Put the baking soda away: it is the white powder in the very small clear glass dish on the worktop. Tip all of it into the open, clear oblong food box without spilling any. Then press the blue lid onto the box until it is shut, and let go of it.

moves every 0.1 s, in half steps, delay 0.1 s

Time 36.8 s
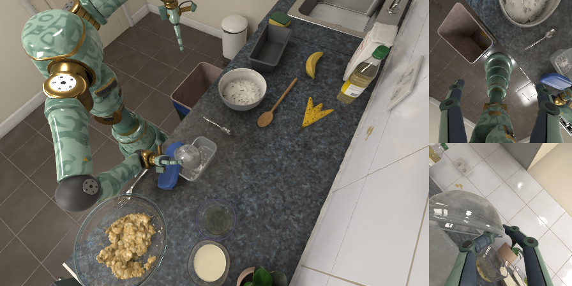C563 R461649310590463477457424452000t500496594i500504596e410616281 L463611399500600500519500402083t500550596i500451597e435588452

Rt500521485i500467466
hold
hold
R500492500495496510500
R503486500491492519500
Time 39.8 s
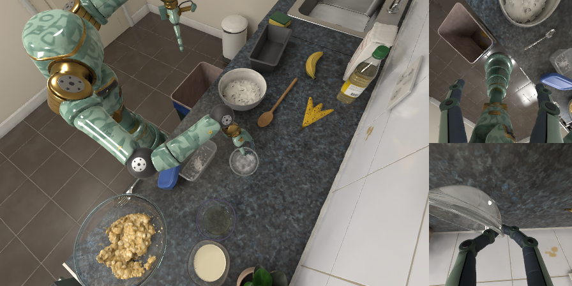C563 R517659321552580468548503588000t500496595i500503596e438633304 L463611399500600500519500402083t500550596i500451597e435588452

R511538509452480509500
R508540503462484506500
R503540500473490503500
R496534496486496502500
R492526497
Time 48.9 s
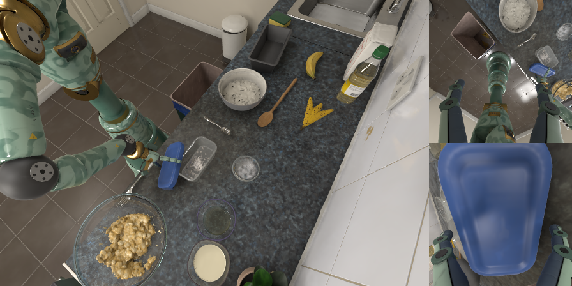C563 R446673317560579491422561512083t500439589i500561590e403591283 L463569399500600500519500402083t500550596i500451597e434549450

hold
Rt500505503i500495503
hold
Rt500504503i500495503
Rt500504503i500495503
Ri500496503
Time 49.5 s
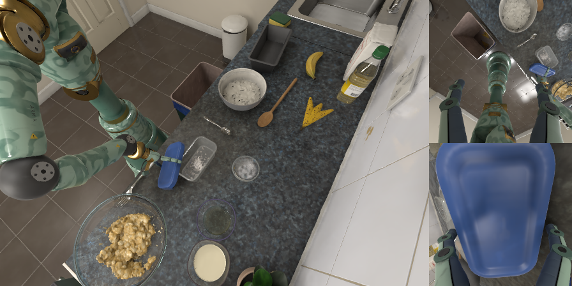C563 R446673317560579491422561512083t500443592i500558592e403591283 L463569399500600500519500402083t500550596i500451597e434549450

Rt500504503i500496503
Rt500499500i500495503
Rt500504502i500493503
Rt500513505i500482506
Rt500521506i500472506
Rt500521506i500471506
Rt500522506i500469506
hold
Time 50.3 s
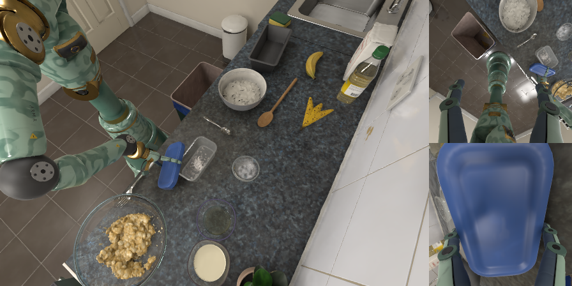C563 R446673317560579491422561512083t500447595i500552595e403591283 L463569399500600500519500402083t500550596i500451597e434549450

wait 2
R497490500
R496476501
R494460503501502501500
R496452504504504504500
R501454504509512513500
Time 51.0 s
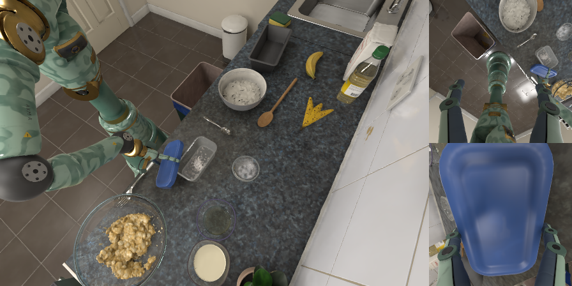C563 R445667317559580491421560514083t500448595i500553595e403587282 L463569399500600500519500402083t500550596i500451597e434549450

R506462503515518522500
R510470502516522526500
R511474503516522526500
R510476502516522523500
R507478502516520523500
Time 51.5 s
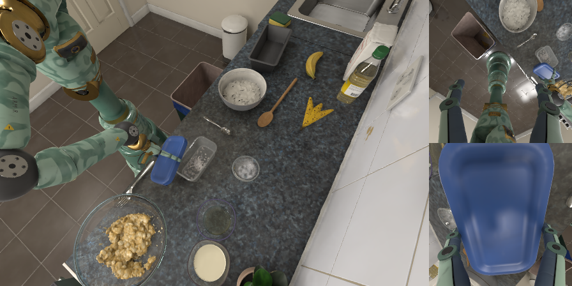C563 R448659317540591493415540534083t500448595i500553595e405578280 L463569399500600500519500402083t500550596i500451597e434549450

R506480503513518520500
R504484504511514517500
R503490503
R499494501503502503500
hold
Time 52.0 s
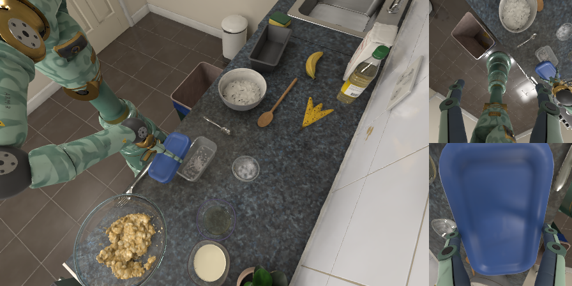C563 R450655318527596498415524548083t500448595i500553595e406575280 L463569399500600500519500402083t500550596i500451597e434549450

hold
hold
hold
R517502503500504503500
R537504507503506506500
R551504510505508509500
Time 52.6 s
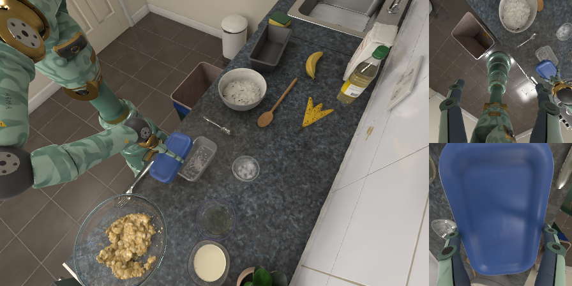C563 R452656318525597498416522549083t500448595i500553595e406576280 L463569399500600500519500402083t500550596i500451597e434549450

R555504512507508510500
R549506512505506509500
R538508509503506506500
R524512505
R511516503501502501500
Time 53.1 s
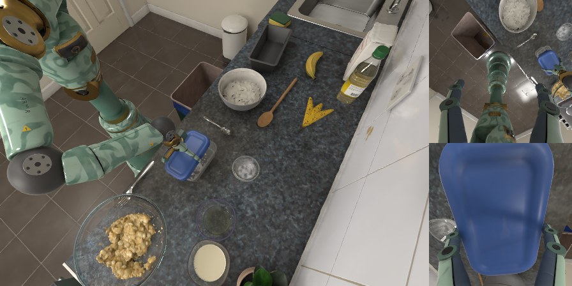C563 R465658320518598501418514555083t500448595i500553595e412586285 L463569399500600500519500402083t500550596i500451597e434549450

R506516503
R504514502
R503510500
R501506501
R506502503
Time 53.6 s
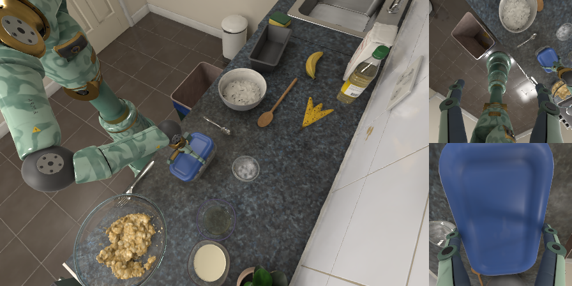C563 R467662320517599502418513556083t500448595i500553595e413590287 L463569399500600500519500402083t500550596i500451597e434549450

R510498505
R513496505
R513498505
R510502505501500507500t500520505i500467506
R507508502499500514500
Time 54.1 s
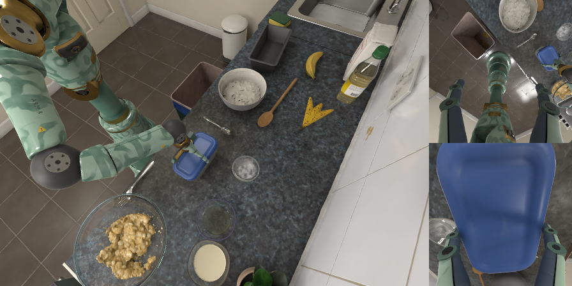C563 R470662321517599502418513556083t500448595i500553595e415592288 L463569399500600500519500402083t500550596i500451597e434549450

R504510502499502517500
R503510500501502518500
R501510501501500518500
R500508503499500514500
R497504503500500508500
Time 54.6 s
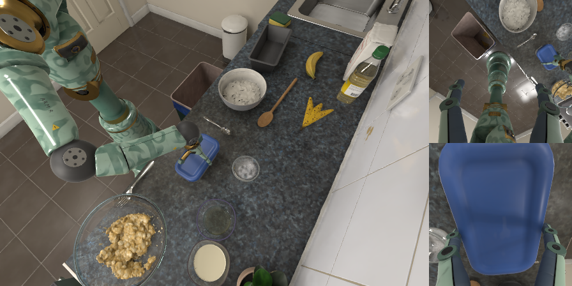C563 R471666321500600502417499556083t500448595i500553595e419596293 L463569399500600500519500402083t500550596i500451597e434549450

R494502500500500506500
hold
hold
hold
R499500501t500530505i500452502
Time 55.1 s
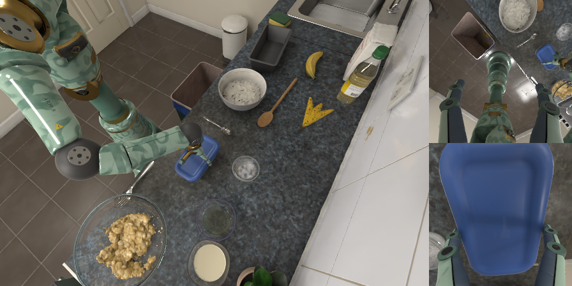C563 R471666321497600502417496556083t500448595i500553595e421597294 L463569399500600500519500402083t500550596i500451597e434549450

R499504501t500534504i500446499
R497508503t500534504i500445499
R497512503
R496514501
R496518501
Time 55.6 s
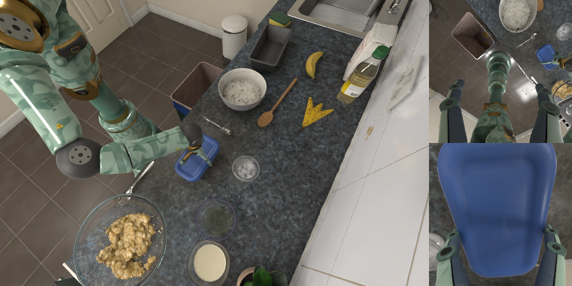C563 R471667321497600502417496556083t500449595i500553594e421598294 L463569399500600500519500402083t500550596i500451597e434549450

R496520501
R496522501t500535504
R496524501
hold
R500500500500500500500
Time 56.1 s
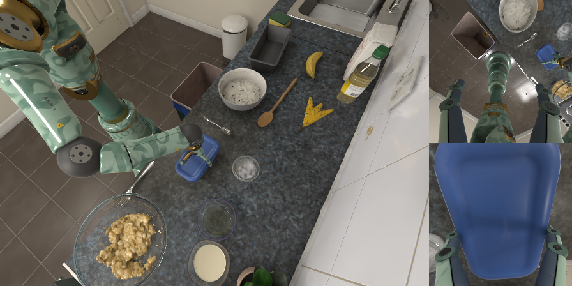C563 R472668321498600502417497556083t500450595i500554594e421599295 L463569399500600500519500402083t500550596i500451597e434549450

R497498500
R497504500501500501500
hold
hold
hold
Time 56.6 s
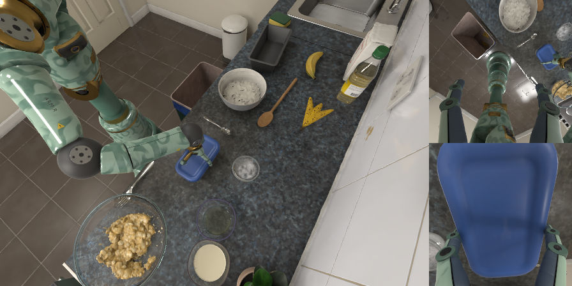C563 R472667321497600502417496556083t500450595i500554594e421598295 L463569399500600500519500402083t500550596i500451597e434549450

R493504501499500501500
Rt500526505i500458505
Rt500509503i500486505
Rt500499500i500501500
Rt500497499i500503498
Rt500497499i500504497
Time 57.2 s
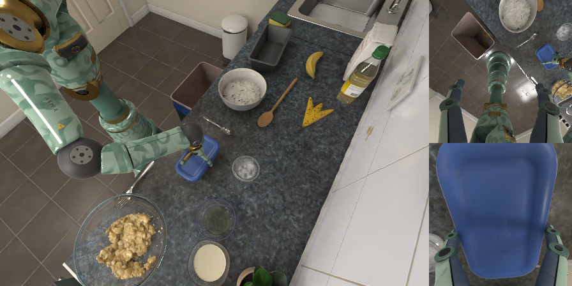C563 R472668321497600502417496556083t500446594i500556593e421598295 L463569399500600500519500402083t500550596i500451597e434549450

Rt500490493i500510493
Rt500491493i500508495
Rt500494495i500502498
R497494503t500499500i500498501
R497478503t500502502
